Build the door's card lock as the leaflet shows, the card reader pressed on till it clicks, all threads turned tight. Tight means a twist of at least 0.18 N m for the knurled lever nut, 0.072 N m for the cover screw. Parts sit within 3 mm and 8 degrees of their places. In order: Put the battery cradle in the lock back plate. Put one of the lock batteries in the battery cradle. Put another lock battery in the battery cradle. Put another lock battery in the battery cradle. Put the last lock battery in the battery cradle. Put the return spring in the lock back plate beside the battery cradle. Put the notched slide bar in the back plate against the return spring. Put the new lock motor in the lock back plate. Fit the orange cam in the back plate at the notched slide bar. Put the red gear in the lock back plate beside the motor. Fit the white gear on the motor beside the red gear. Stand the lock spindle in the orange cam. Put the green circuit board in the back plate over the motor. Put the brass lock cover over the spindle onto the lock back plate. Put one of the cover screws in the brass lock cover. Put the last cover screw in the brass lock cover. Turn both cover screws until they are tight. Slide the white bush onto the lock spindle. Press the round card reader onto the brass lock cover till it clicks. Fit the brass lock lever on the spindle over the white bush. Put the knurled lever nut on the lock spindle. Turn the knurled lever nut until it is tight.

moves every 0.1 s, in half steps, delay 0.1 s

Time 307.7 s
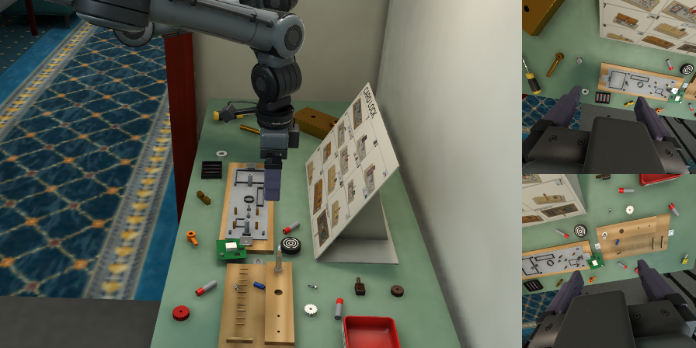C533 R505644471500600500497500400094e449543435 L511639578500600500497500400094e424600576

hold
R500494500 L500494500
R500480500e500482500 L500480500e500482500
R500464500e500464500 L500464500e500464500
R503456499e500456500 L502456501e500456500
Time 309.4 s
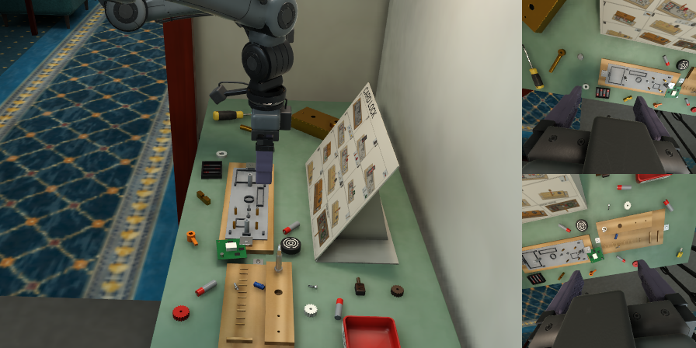C533 R499636472500600500497500400094e448533432 L507633577500600500497500400090e420590576

R415558504 L427572477
R417558505e480528468 L420562473500498500500
R418558503e480528472 L413552472
R418558503e480532477 L409544472
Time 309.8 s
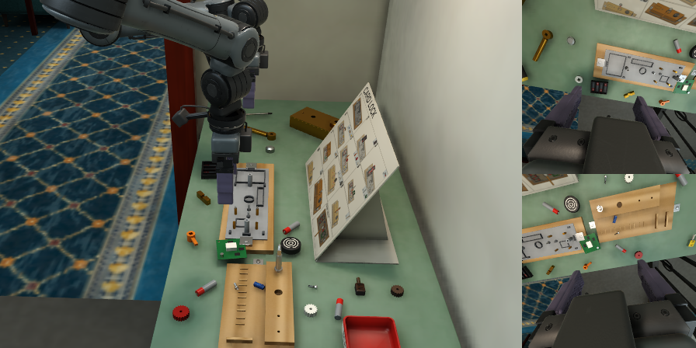C533 R481649473500600500497500400094e444540424 L490648572500600500498500400090e405599575

R415560504e480536481 L408542469
R416558503e479536483 L410542470500498500500
R418558503e479538487 L409542472
R418558503e479538492 L407542471
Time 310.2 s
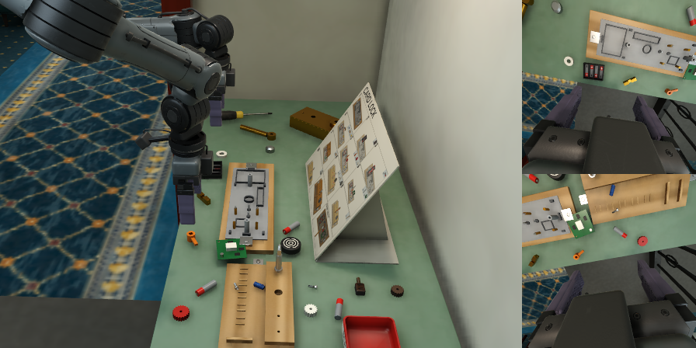C533 R463662474500600500497500400094e439547419 L470657565500600500499500400090e384605574

R418558503e479540494 L408542469499498502500
R422554503e478538496 L410542470
R438544503e483532498 L409542472500498500500
R456530503 L409542472
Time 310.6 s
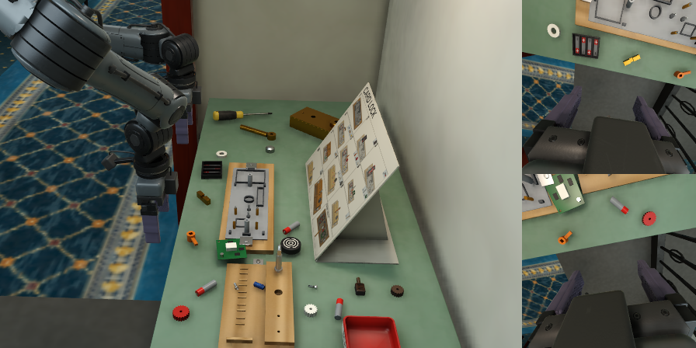C533 R445674475500600500497500400094e435556418 L449666559500600500500500400090e366605579

R479514503 L410542470
L410540470498498499500
L410542470
R500500500 L410542470499498502500
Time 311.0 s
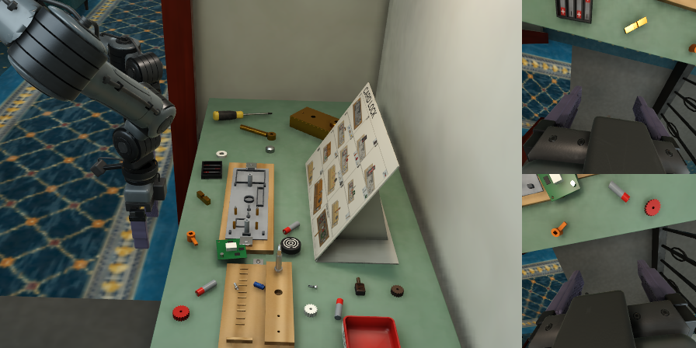C533 R441677475500600500497500400094e433559418 L429675553501600500501500400090e353603592

L408542469
L408542469
L410542470500498500500
L410540470
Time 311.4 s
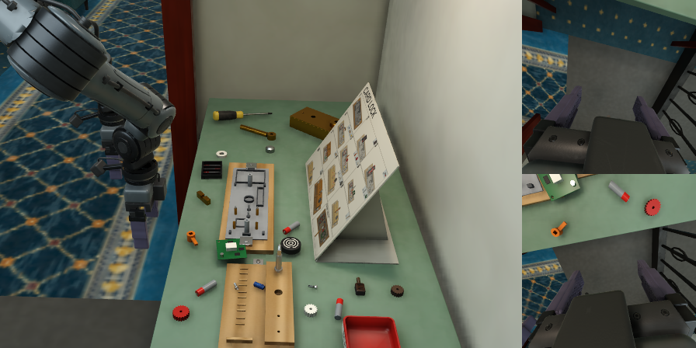C533 R441677475500600500497500400094e433559418 L408685546500600500502500400090e350599606

L408540469
L411540473
L430532478498498499500e514498507
L452522485e510500503
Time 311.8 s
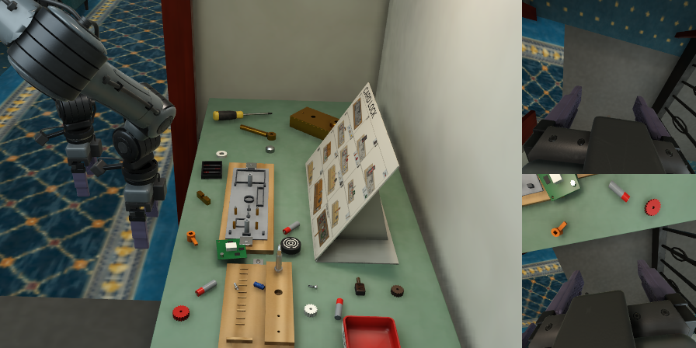C533 R441677475500600500497500400094e433559418 L387694540500600500504500400090e354597613

L476510490
hold
hold
hold
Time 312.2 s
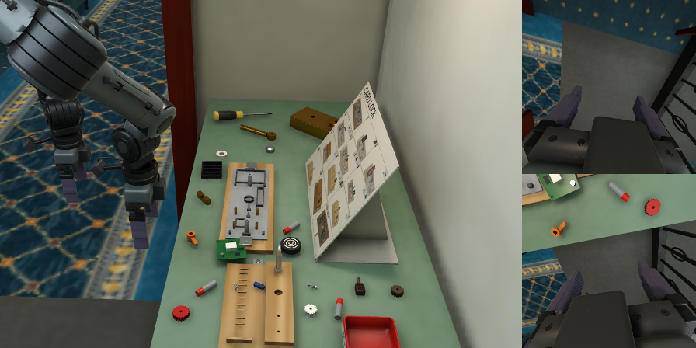C533 R441677475500600500497500400094e433559418 L384696539500600500504500400090e355597613

L500500500
B505502500
B513507500
B522512500
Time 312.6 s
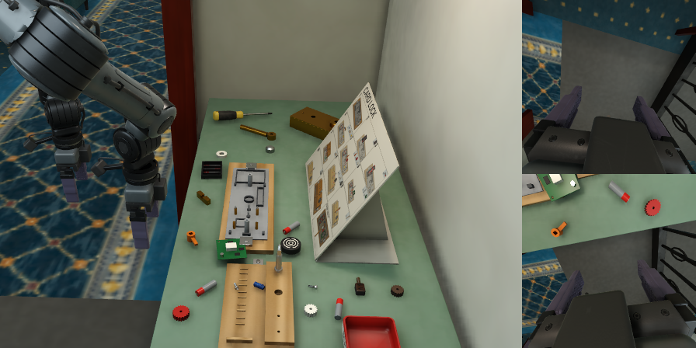C533 R442677475500600500497500400094e434559418 L385696539500600500504500400090e355597613

B530516500
B538520500
B545523500
B550526500
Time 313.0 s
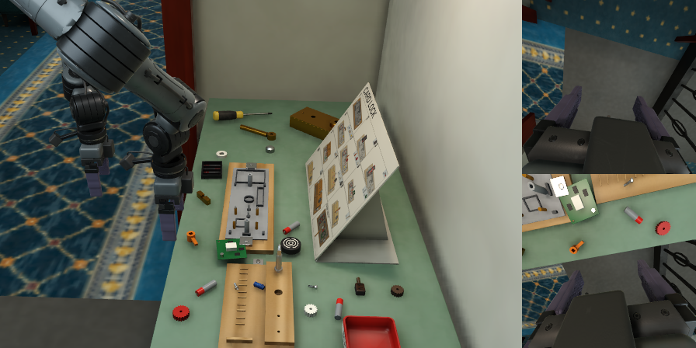C533 R456677483500600500497500400094e446559424 L400696547500600500504500400090e368597619

L502500501 B555528500
B558530501
B559531501
B559531500
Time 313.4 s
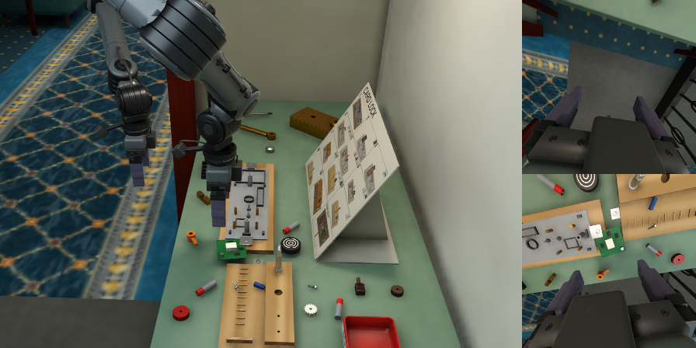C533 R482677495500600500497500400094e471559436 L425696559500600500504500400090e392597631

R500500500 B558530500
B555529500
B551527500
B546524500
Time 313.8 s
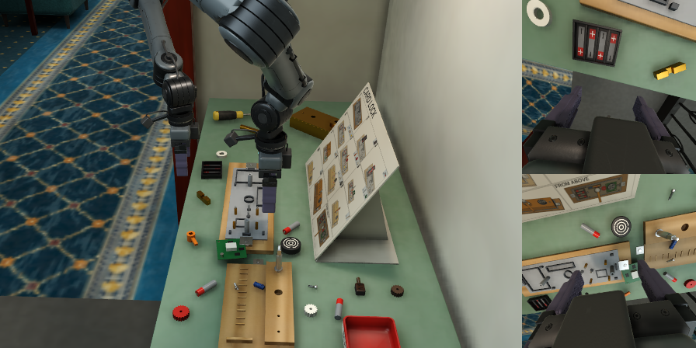C533 R508677508500600500497500400094e497559449 L451696571500600500504500400090e418597644

B540521500
B533517500
B525513500
B516508500
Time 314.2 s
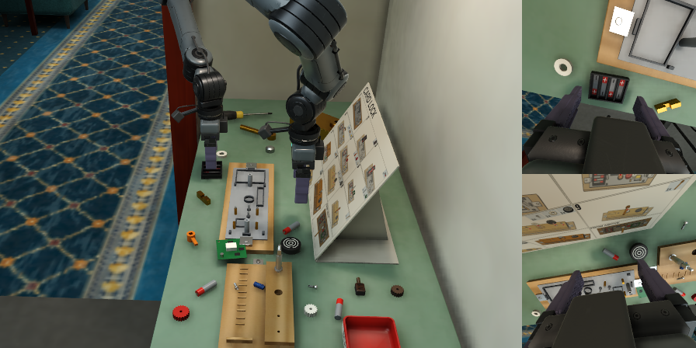C533 R526677516500600500497500400094e518559459 L469696580500600500504500400090e439597654

hold
hold
hold
hold
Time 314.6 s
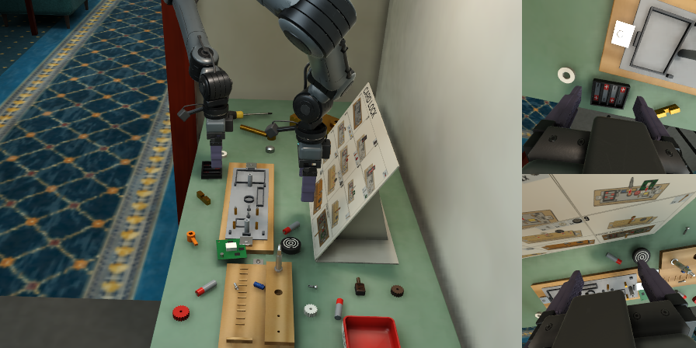C533 R527677517500600500497500400094e519559460 L470696581500600500504500400090e441597655

hold
hold
L490512497
L480526495
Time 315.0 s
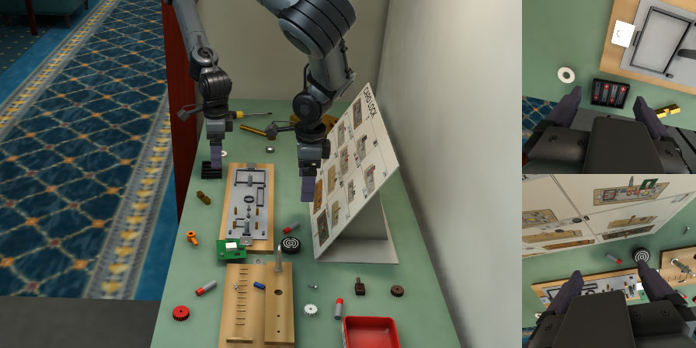C533 R527677517500600500497500400094e519559460 L470696581500600500504500400090e441597655

L481532493
L488532496
L496528498
L498522499
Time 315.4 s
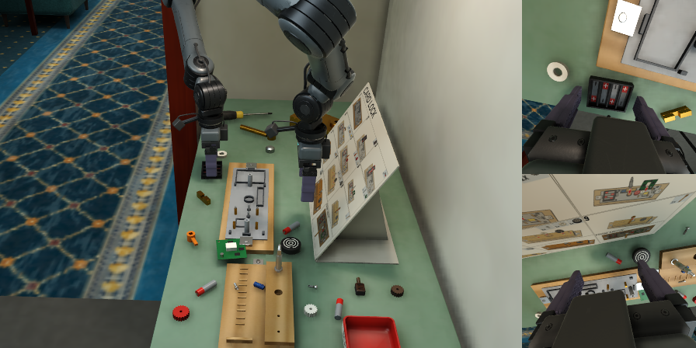C533 R527677517500600500497500400094e519559460 L467703580500600500504500400090e441599652

L500514500
hold
hold
L500498500501500503479
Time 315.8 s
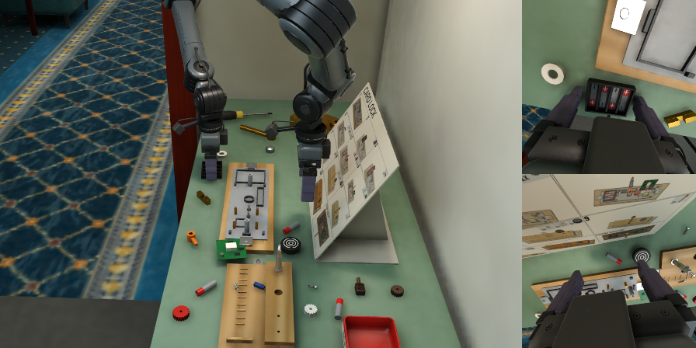C533 R527677517500600500497500400094e519559460 L467705580500600500504500400090e441599650

hold
L500500500500500500500
hold
L500500500
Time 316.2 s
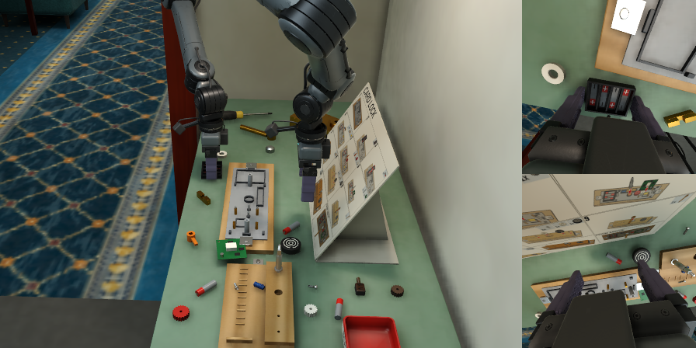C533 R527677517500600500497500400094e519559460 L467705580500600500504500400074e441599650

hold
hold
L500500500500500500494
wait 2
R504498478500502500472 L501478498500502500500
R511496452500504500500 L506458496500510500500
R517494426500506500500 L519458489500532500500
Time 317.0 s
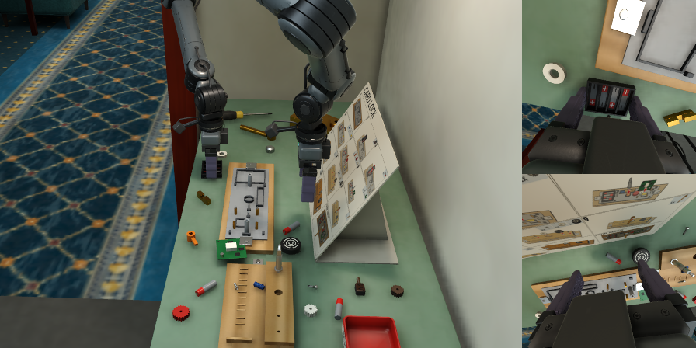C533 R528677514500600500496500400094e518558456 L467702580500600500502500400073e441599652

R521494410500508500500e475470443 L534466486500556500500
R524492403500510500500e472468444 L541472480500568500500
R523492400500508500500e469470446 L541478480500570500500
R521494401500508500500e467472450 L541482480500570500500
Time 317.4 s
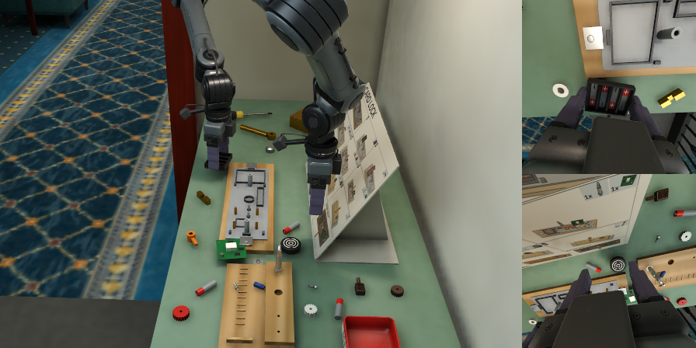C533 R532675497500600500491500400066e513553447 L473695577500600500467500406073e448599653

R523496400500510500500e470476458 L541484480500570500500
R523506404500510500500e475486470 L543486481500570500500
R522520408500508500500e480498481 L543488481499570502500
R519540418500506500500e487514496 L540488482500568500500
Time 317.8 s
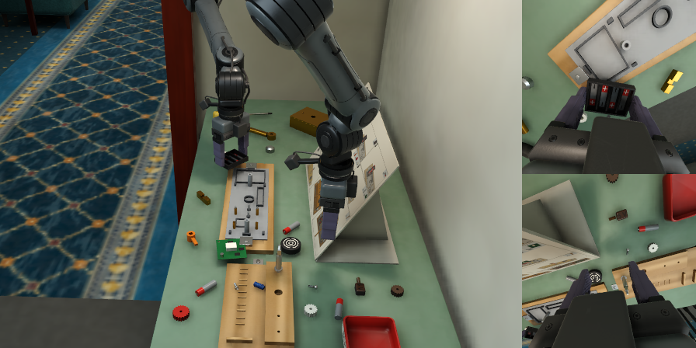C533 R537676472500600500483500401066e505548437 L483691572500600500419500442073e459601649

R516558423500506500500e496528509 L540490482500568500500
R516566428500506500500 L538502483500566500500
R517564430498506499500 L535518484500560500500
R513550446498506499500 L524532488500540500500
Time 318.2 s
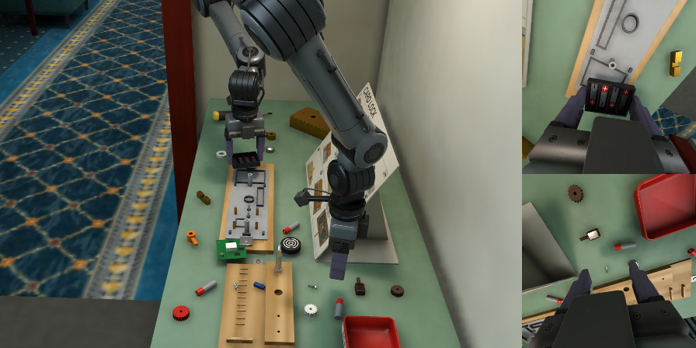C533 R540687457499600500479500402066e505553439 L491690568500600500401500484073e467602646

R510534462 L512536495500518500500
R505518480501502498500 L501524498
L500508500500500500500
hold
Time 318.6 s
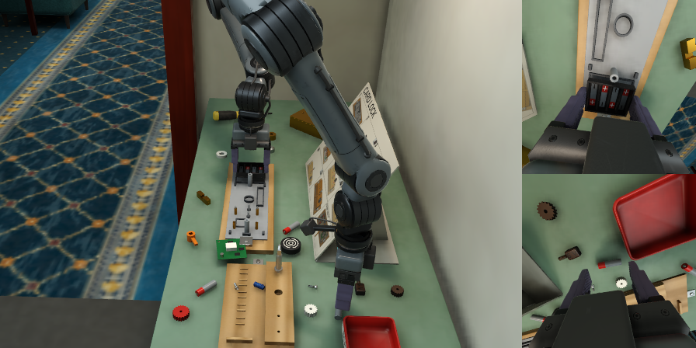C533 R542695448500600500476500403066e505560443 L494697566500600500400500503073e474602642

hold
hold
L499504502499500502500
L499508502
L500508500
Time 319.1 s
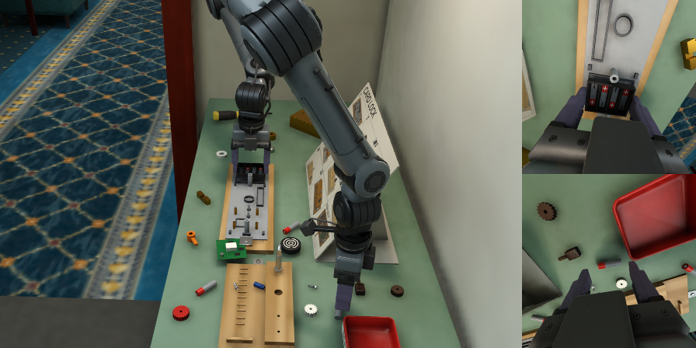C533 R542695448500600500476500403066e505560443 L494697567500600500400500503073e474602642

L501508498498500499500
L500508500
L501510503
L502510501
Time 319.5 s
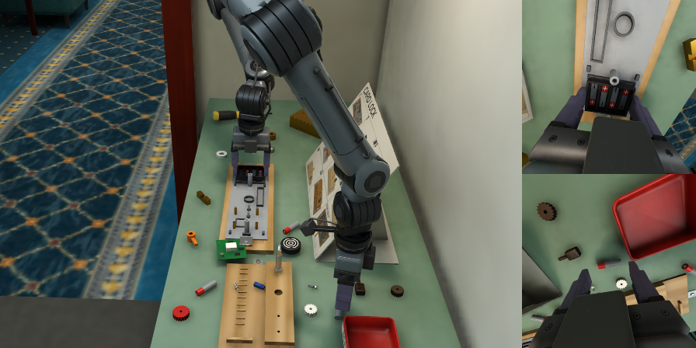C533 R542695448500600500476500403066e505560443 L494699567500600499400500503073e475602642

L500508500
L500504500
L500502500
hold
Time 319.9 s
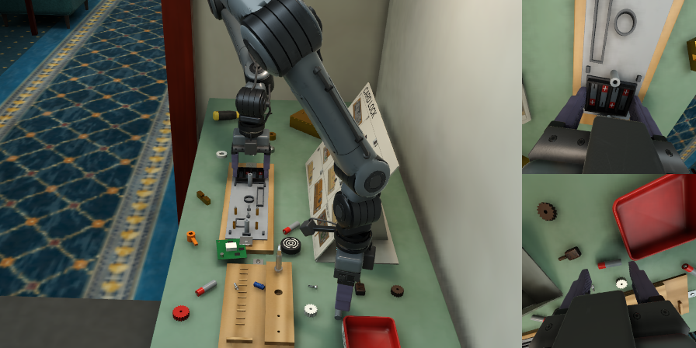C533 R542695448500600500476500403066e505560443 L494701567500600499400500503073e475602641

hold
R496514500500498500500 L500502500499500502510
R492526503500494500500 L500502500499500502504
R492532503
R496530500
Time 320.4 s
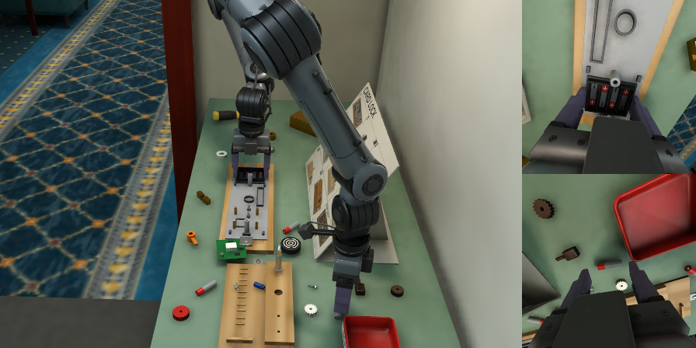C533 R541698448500600500478500402066e505562444 L494701567500600499400500503073e475602641

R497536501500498500500
R497544501
R498502504500500500500 L498500504
R498500504503500499500
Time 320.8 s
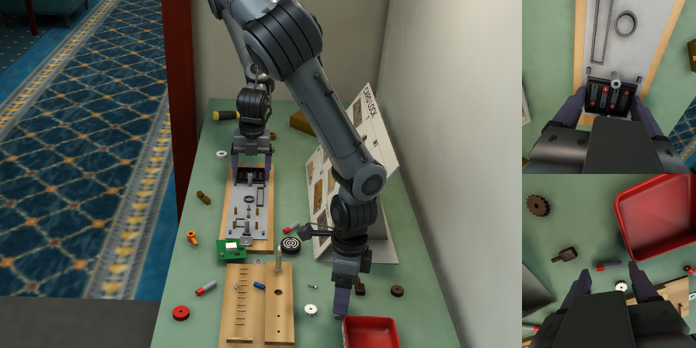C533 R541699448499600495478495403065e506563447 L495701566499600499400499503077e475602641

hold
hold
hold
R500500500502500501492
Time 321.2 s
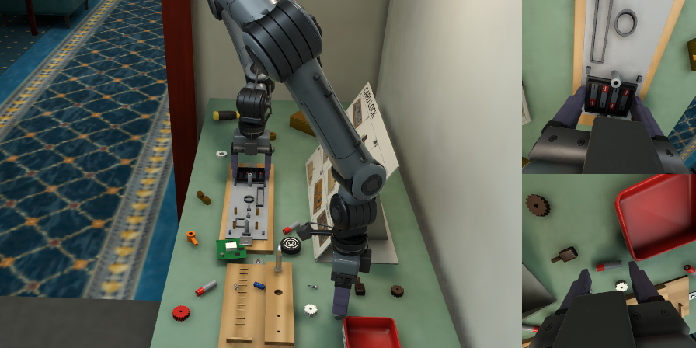C533 R541699449500600495478495403066e505563446 L494701567499600499400499503077e475602641

hold
hold
hold
R499502502
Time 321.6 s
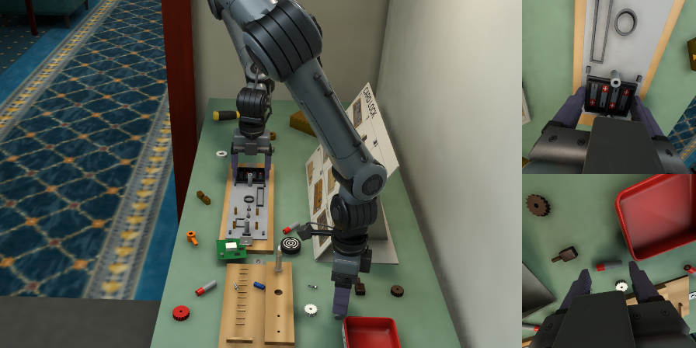C533 R541699449499600495478495403058e505563446 L494701567499600499400499503077e475602641

hold
hold
R499508502504498500500
R497516501509498500500
R496528503512498499500
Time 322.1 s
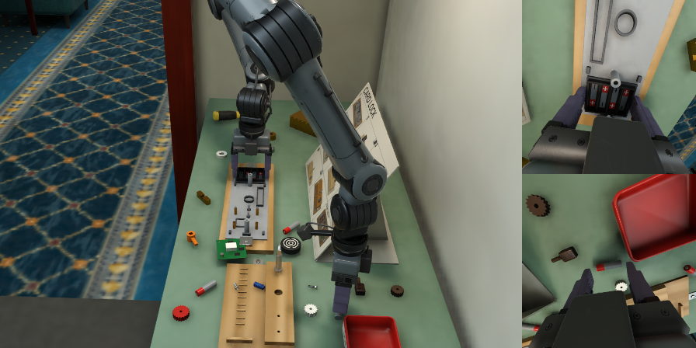C533 R541698448499600496478496402058e505563446 L494701567499600499400499503077e475602641

R496540503509498500483
R496546503
R498502504502500501500
hold
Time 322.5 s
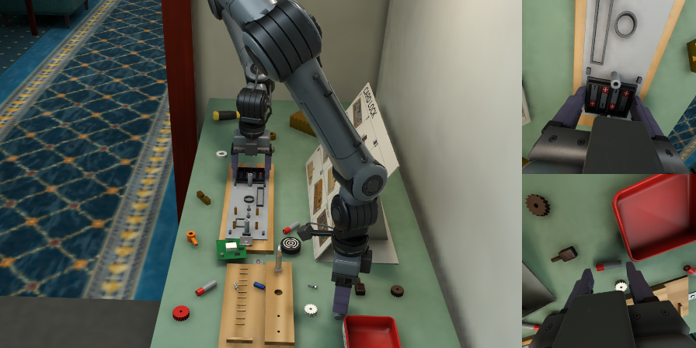C533 R541699448499600495478495403054e505564446 L495701566499600499400499503077e475602641

R502502505507500499516
hold
hold
hold
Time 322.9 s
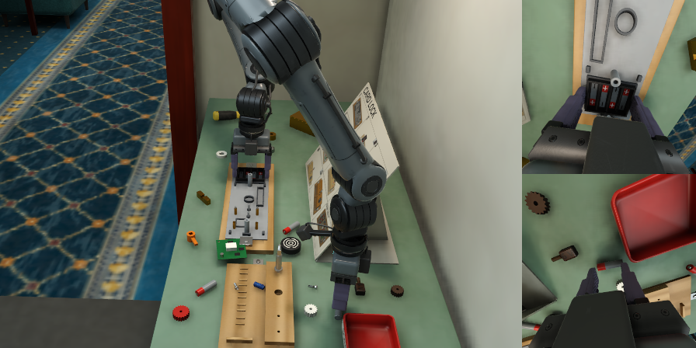C533 R541699449499600496478496402041e505564446 L494701567499600499400499503077e475602641

hold
hold
hold
R500500500500500500484
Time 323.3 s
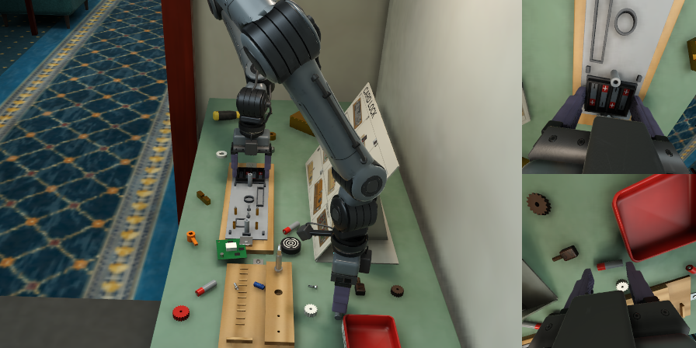C533 R541699449499600497478497402057e505564446 L494701567499600499400499503077e475602641

R498502499503498499500
R496504500
R494506499503500499500
R495506502503500499500
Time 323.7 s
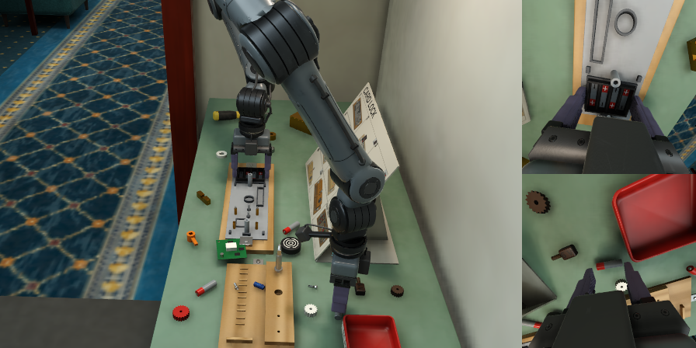C533 R540699449500600498479498402044e504564445 L494701567499600499400499503077e475602641

R496506500503498499500
R496504500505498498516
R496504500
hold
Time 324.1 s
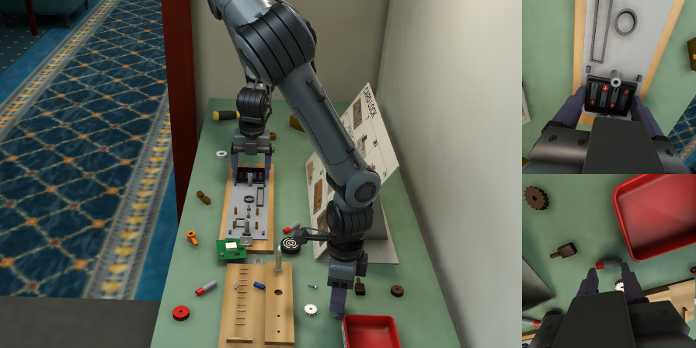C533 R539700449501600502480502402042e503564444 L494701567499600499400499503077e475602641

hold
hold
hold
hold
R500504500
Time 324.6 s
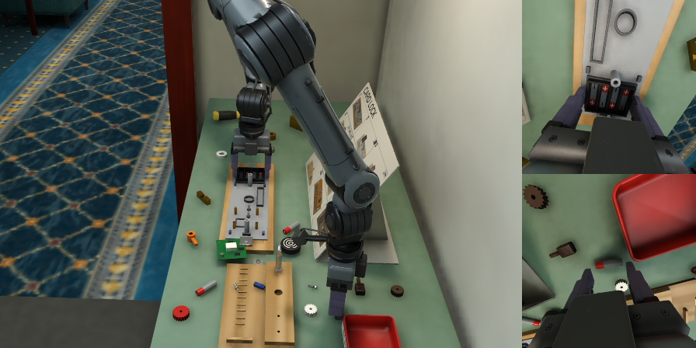C533 R539700449501600502480502402057e503564444 L494701567499600499400499503077e475602641

R500508500
R500510500
R500510500
R500510500
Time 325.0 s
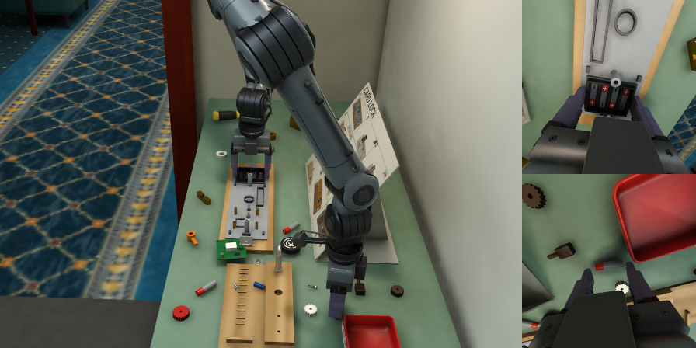C533 R539702449501600502480502402057e503566446 L494701567499600499400499503077e475602641

R500508500
R500506500
hold
hold
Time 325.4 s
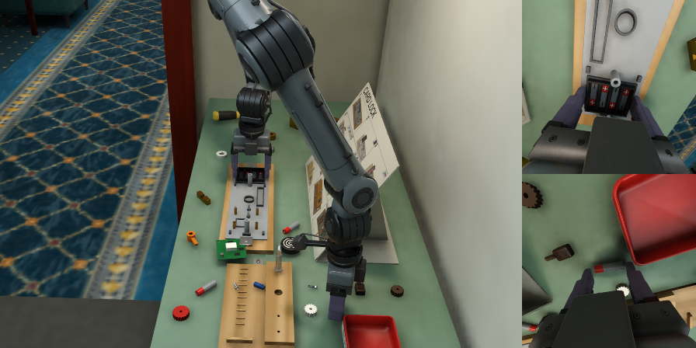C533 R539704449501600502480502402057e503567447 L494701567499600499400499503077e475602641

R500500500500500500484
hold
hold
hold
hold
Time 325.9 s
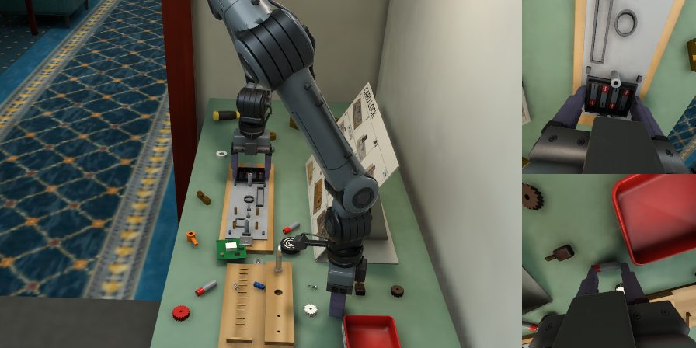C533 R539703449501600502480502402041e503567447 L495701566499600499400499503077e475602641

hold
hold
hold
hold
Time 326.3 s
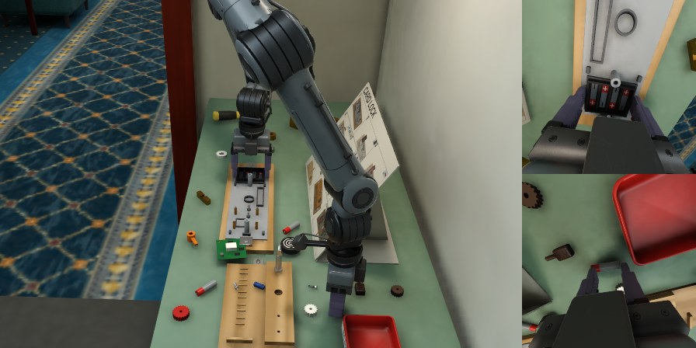C533 R539703449501600502480502402041e503567447 L494701567499600499400499503077e475602641

hold
R500496500
R500492500500500500521
R504492504497500501500
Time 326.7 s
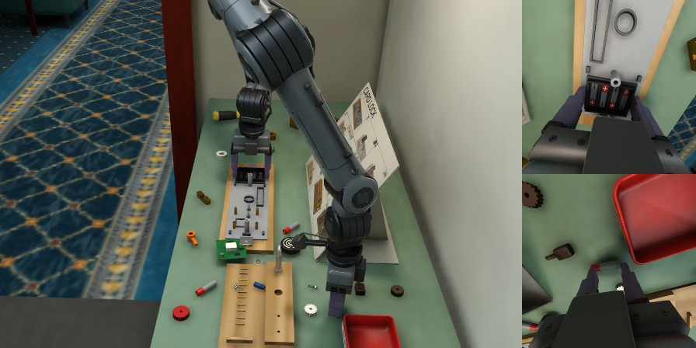C533 R539703449501600502480502402041e503567447 L494701567499600499400499503077e475602641

R506496510
R506498510497500501500
hold
hold
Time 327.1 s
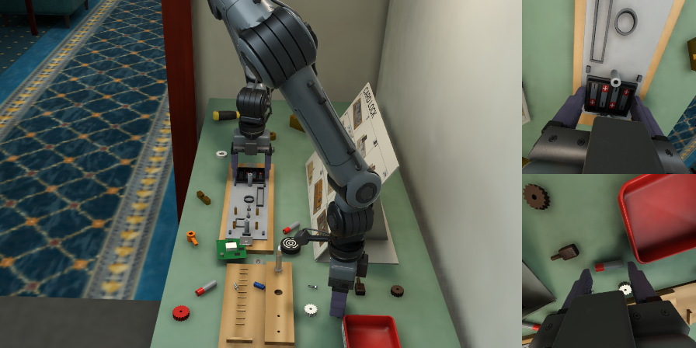C533 R540702450500600500480500402062e504566447 L494701567499600499400499503077e475602641

hold
hold
R498508499
R498516499
R499512502500498500500
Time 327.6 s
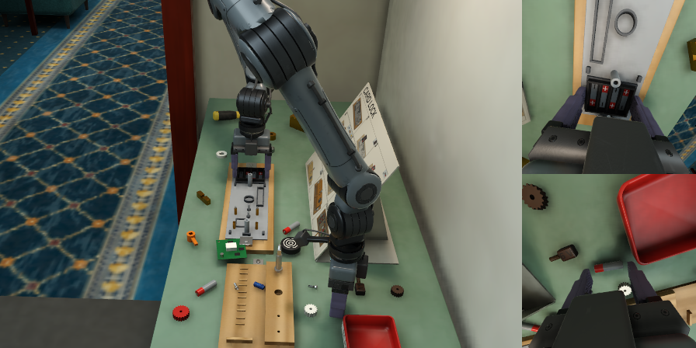C533 R540703450500600500480500402062e504567447 L494701567499600499400499503077e475602641

R500504500
hold
R500500500500500500479
hold
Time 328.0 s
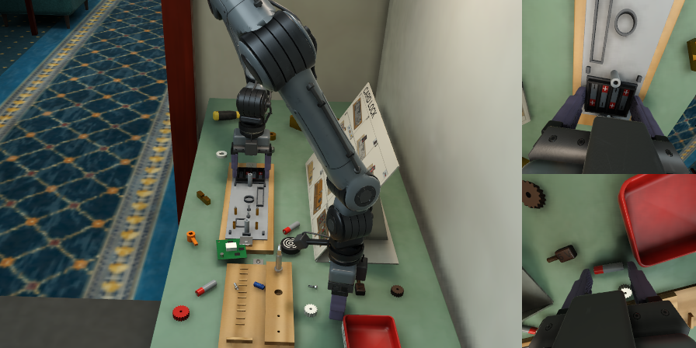C533 R540704450500600500480500402062e504568449 L494701567499600499400499503077e475602641

hold
hold
hold
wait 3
R497478505501496498500 L501480503
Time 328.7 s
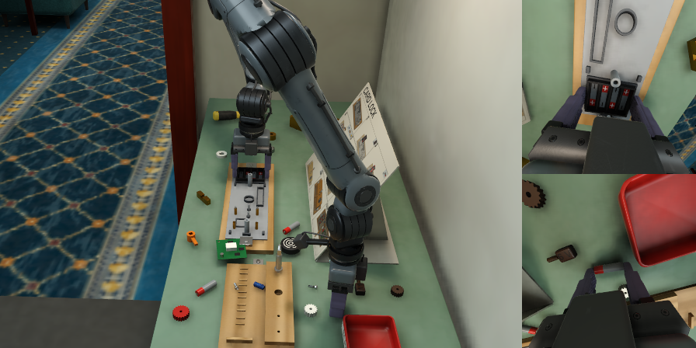C533 R540704450500600500480500402049e504568449 L494701567499600499400499503077e475602641

R496458513500488500500 L502460510500498500500
R487456536500468500500 L503454535500490500500
R475464568502446501500e513462484 L505458565500482500500
R466472586500434500500e513472493 L506466586502478501500
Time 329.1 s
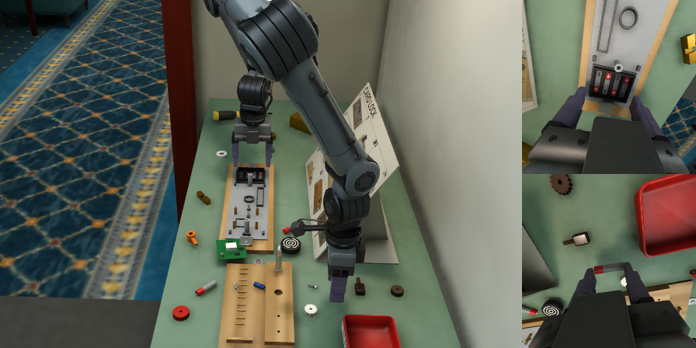C533 R538696456501600500498500400049e504562443 L495693572499600498400499498077e472601646

R469474585500432500500e510486498 L508470591502474501500
R467476584499430502500e513490504 L508472591500474500500
R466478586500430500500e512498508 L509472594501474498500
R469480588500430500500e516500517 L509472594503474499500
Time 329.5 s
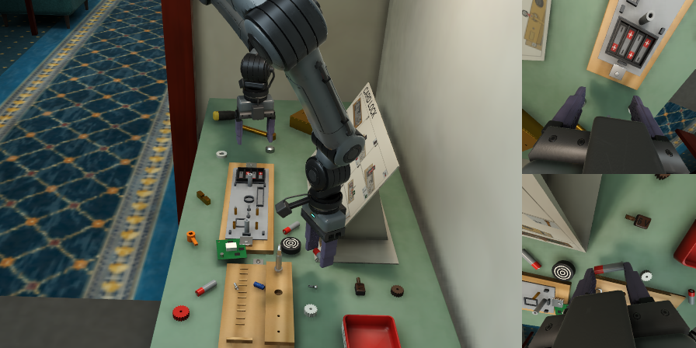C533 R531690475500600500549500413049e506557442 L497686592500600499402499479077e463597660

R467482584499430502500e518506522 L507472593502474501500
R469488585500430500500e519514530 L508472591500474500500
R468492587500430500500 L508474587500476500500
R468496587500430500500e525518544 L506478568502482501500
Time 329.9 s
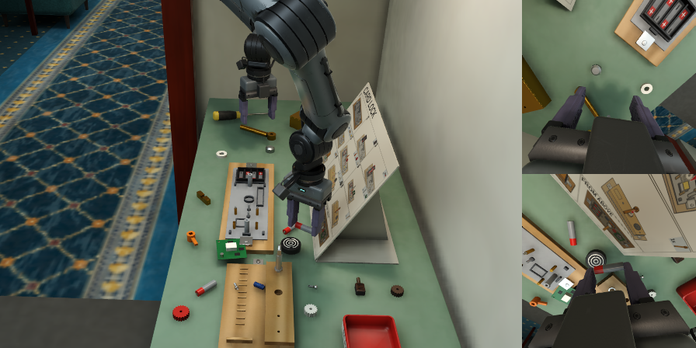C533 R524687494500600500587500451049e510559447 L499680612500600499409500460077e457589673

R470496586500430500500e521524548 L506486546502488501500
R467498584499430502500 L502494523500494500500
R466498586500430500500
R468498587500430500500e520522562
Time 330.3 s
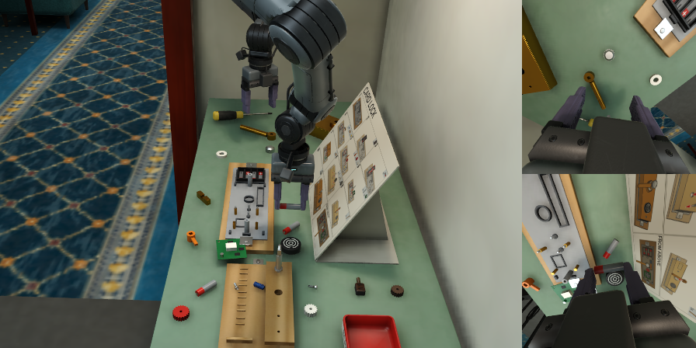C533 R517686514500600500600500503049e516563458 L500677621500600500412500452077e455583679

R467498584500430500500e516524566
R468498587500430500500e523516579
R470498586500430500500e517518578
R470498586500430500500e507522575
